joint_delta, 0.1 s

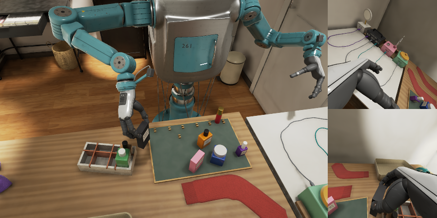R joints 122 70 -122 123 -132 54 -66, 532 -288 222, 27 41 -87, 83 -56 -1, 47, tips 15 14 124, 21 76 125, 4 76 125. L joints -17 39 46 125 77 -71 72, 403 401 208, 43 -81 -41, -68 -58 44, 96, tips 15 12 123, 21 -106 124, 4 -106 125. Torso joints 289. Base. Camera 983 -286 802, -67 11 -74, 16 99 0

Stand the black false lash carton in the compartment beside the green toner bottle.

R551584501429669422214485t501511499i500493499m500496499 L500500499500499500500500 B500500500
